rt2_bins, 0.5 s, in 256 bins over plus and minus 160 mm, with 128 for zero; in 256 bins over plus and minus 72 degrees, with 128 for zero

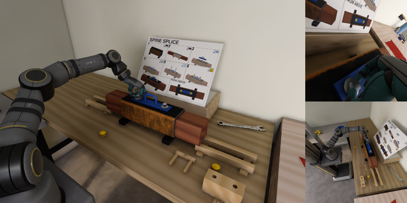R 593 70 953, 0 0 -100, 35 -94 0, 7, tips 14 25 90, 15 51 91, 5 38 54. Base. Camera 18 -418 1348, 72 50 -48, 57 -82 -2

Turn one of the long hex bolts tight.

0 130 130 130 128 128 199 218 127 122 129 128 133 129 128 128 128 128 128 128
